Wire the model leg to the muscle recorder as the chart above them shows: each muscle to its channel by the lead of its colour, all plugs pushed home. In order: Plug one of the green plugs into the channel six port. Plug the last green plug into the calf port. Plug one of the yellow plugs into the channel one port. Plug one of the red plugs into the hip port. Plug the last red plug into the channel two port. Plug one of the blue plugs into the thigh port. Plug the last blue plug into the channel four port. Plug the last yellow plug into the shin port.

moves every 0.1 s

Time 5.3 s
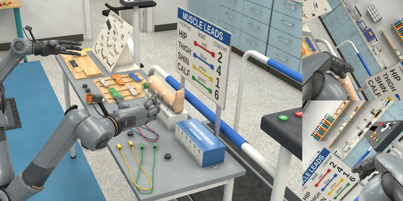C527 R489640524500503600600504500096t517487622i529606624m506607625r482607621e395699476 L412651667591503459461478411096t517513622i529394624m506393625r482393621e303703625

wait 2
Rr501490501
Rr504458495
Rr505437468
Rr504449448
Rr501477454
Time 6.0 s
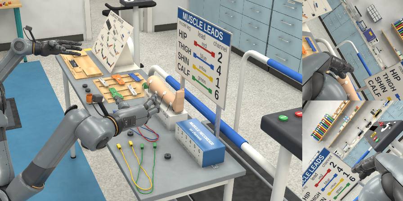C527 R489640524500503600600504500096t517487622i529606624m506607625r487544591e395699476 L412651667591503459461478411096t517513622i529394624m506393625r482393621e303703625

hold
Rr500500492
hold
R499500499t500506502i499494501m500494500 L493496503
R497500499t500511502i499489501m500488500 L482489508
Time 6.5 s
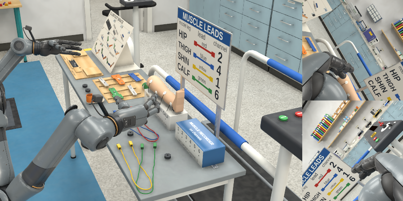C527 R489641524500503600600504500096t517487622i529606624m506607625r487540567e395699476 L412651667591503459461478411096t517513622i529394624m506393625r482393621e303703625

R497500499t500512502i499489501m500488500 L472482513
R498499499t500511500i499488500m500488500 L467478516
Rt500509499i499488500m500488500 L468479516
Rt500509500i499489500m500488500 L472482514e494495508
Rt500511500i499489500m500488500 L481487509
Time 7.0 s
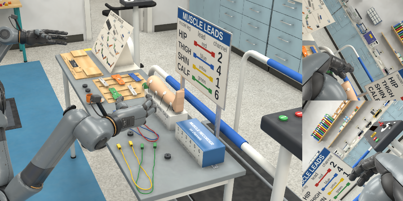C527 R488640524500503600600504500066t517504624i527586625m506587625r487540567e394699476 L396641674591503460461478410096t517513622i529394623m506393625r482393621e297699630

Rt500512500i499488500m500488500 L492494503
Rt500510500i499488500m500488500
Rt500509500i499494500m500495500
Rt500505500m500498500
Rt501511498i499493498m500494498r500500499
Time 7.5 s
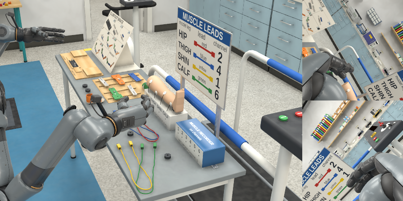C527 R488640524500503600600504500035t517520624i526571625m506572625r487540567e394699476 L393639676591503459461478411096t517513622i529394623m506393625r482393621e297699631

Rt500502500i500498500m500497500r500500501 B506500496
Rt500506499i500496499m500497499r500500499 B518500488
Rt501518495i499492498m500492497r500500498 B532499478
Rt499500500i500502500m500501500r500500501 L507503503 B543499470
R505503501r500500501 B552498465
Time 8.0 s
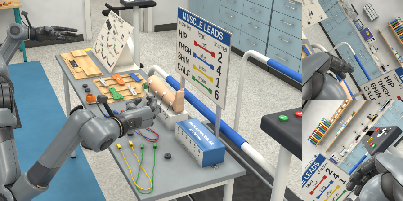C527 R497640521506503600600504494012t518535621i525563623m506564622r487540565e401699478 L411639678589503454456478413096t517513622i529394623m506393625r482393621e313699639

Rt499489503 B558498462
Rt500495501m500502501 L500499499 B561498460
B560498461
B556498463
B549498468
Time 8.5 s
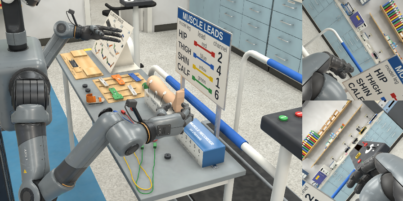C527 R521641511520503598598504479029t517524623i526569624m506570624r487540567e419699483 L459639680581503441443478421096t517513622i529394623m506393625r482393621e355699655

B538499476
B526499484
R496498500 B513500493
hold
L496499500
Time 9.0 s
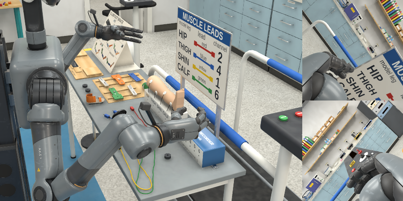C527 R530641507526503597597504474029t517524623i526569624m506570624r487540567e426699485 L477639678578503437439478424096t517513622i529394623m506393625r482393621e372699660

hold
hold
hold
hold
R499499500
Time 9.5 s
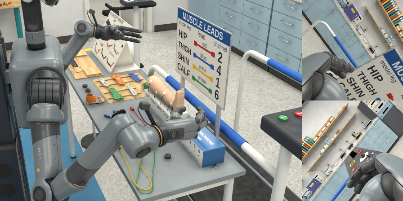C527 R529641507526503597597504474029t517524623i526569624m506570624r487540567e426699485 L476639679578503437439478424096t517513622i529394623m506393625r482393621e372699660

hold
hold
hold
R501500500
R503499500497501499500
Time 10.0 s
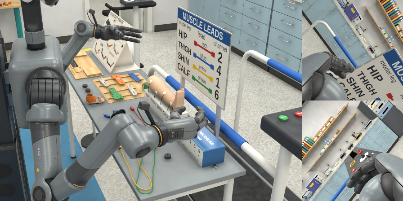C527 R529640507526503597597504474029t517524623i526569624m506570624r487540567e426699485 L476639678578503437439478424096t517513622i529394623m506393625r482393621e372699660

R506497501493502496500
R510494502490504494500
R514492503486505492500e508492488
R517489505481506489500e509488484
R519485505477508486500e512486484
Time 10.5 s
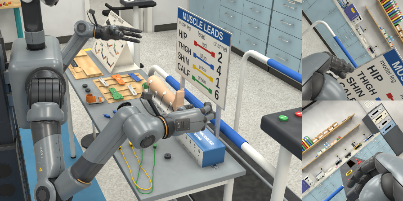C527 R536638508535521591594484468029t517524623i526569624m506570624r487540567e430695479 L476639678578503437439478424096t517513622i529394623m506393625r482393621e372699660

R519481507474508483500e514484483
R519477510470508481500e516481481
R518473513465509478500e517477480
R516469517462508474500e517474481
R512465522459507472500e517472481
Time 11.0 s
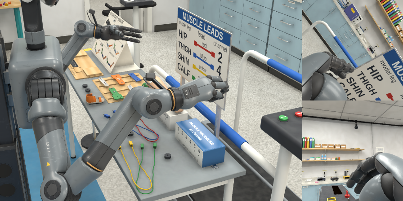C527 R546627512559548565575438477029t517524623i526569624m506570624r487540567e439683469 L476639678578503437439478424096t517513622i529394623m506393625r482393621e372699660

R507463528456506469500e517468481
R502464535454504467500e516466483
R497468542452503466500e515464485
R491472548450501464500e513461486
R486481552449499464500e510460487
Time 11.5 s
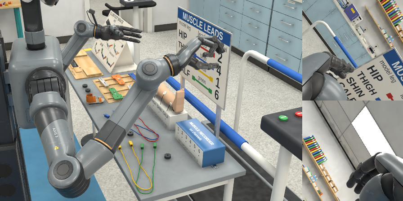C527 R548606533594530514518417552029t517524623i526569624m506570624r487540567e448663459 L476639678578503437439478424096t517513622i529394623m506393625r482393621e372699660

R482492554449498465500e508460490
R480504554448497466500e506458492
R479516551449495467500e503459493
R479526545450493469500e500460495
R481535537452492472500e498460496
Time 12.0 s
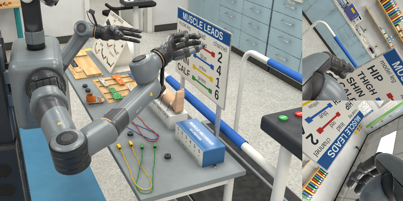C527 R537606559597479514483489598029t517524623i526569624m506570624r487540567e451640455 L476639678578503437439478424096t517513622i529394623m506393625r482393621e372699660

R483541527455492475500
R486545518458493478500
R489545510461493480500
R491542503465493484500
R494538497469494487500
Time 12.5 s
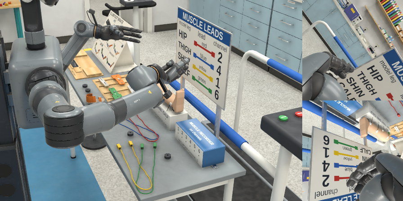C527 R528631571576465554488575565029t517524623i526569624m506570624r487540567e449623456 L476639678578503437439478424096t517513622i529394623m506393625r482393621e372699660

R496532494474495490500
R497525493481496493500
R498518493486497495500
R499511495491498497500
hold
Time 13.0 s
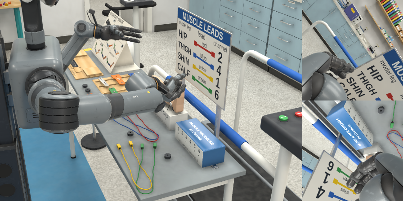C527 R526644569568475569497593537029t517524623i526569624m506570624r487540567e447615457 L476639678578503437439478424096t517513622i529394623m506393625r482393621e372699660

hold
hold
hold
R500500500
R498503502498499499500
R495509505495495498500
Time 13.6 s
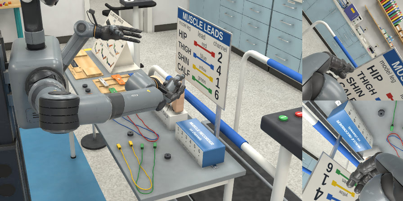C527 R526646569566477571498594533029t517524623i526569624m506570624r487540567e447615457 L476639678578503437439478424096t517513622i529394623m506393625r482393621e372699660

R490517509492491497500
R485526513488487496500
R480533518484483493500
R475540524480478491500
R469547529476474489500e529533510
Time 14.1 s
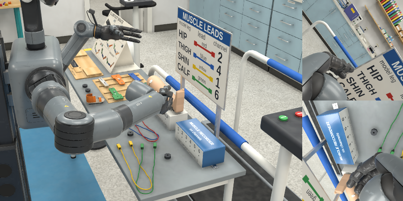C527 R516661578542491590503600509029t517524623i526569624m506570624r487540567e454629457 L476639678578503437439478424096t517513622i529394623m506393625r482393621e372699660

R463552532473470486500e535529518
R460555532470467483500e540525524
R459556529468464480500e543523532
R463555523466463476500e544518539
R469551516466464473500e543509545
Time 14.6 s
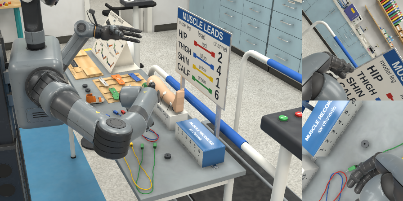C527 R491697594483547587554578468029t517524623i526570624m506570624r487540567e476643472 L476639678578503437439478424096t517513622i529394623m506393625r482393621e372699660

R478544509466465471500e539504548
R488536504467467470500e535497550
R497527500470472470500e529493549
R504518498473476471500e524488545
R508510498477480474500e518487541
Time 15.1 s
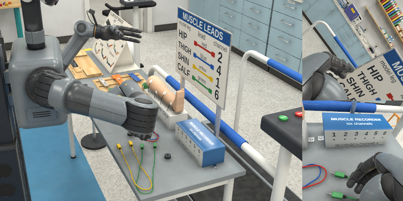C527 R488714594490593536597517484029t517524623i526570624m506570624r487540567e493640498 L476639679578503437439478424096t517513622i529394623m506393625r482393621e372699660

R509504498482485478500e512489533
R508501499487489483500
R505500500492494490500
R502500499496498496500
hold
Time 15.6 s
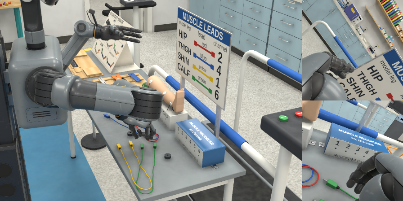C527 R492715593508598518600493497029t517524623i526570624m506570624r487540567e496637509 L476639679578503437439478424096t517513622i529394623m506393625r482393621e372699660

hold
hold
hold
R500509505501499500500
R500519510501497500500
R499523511501497500500
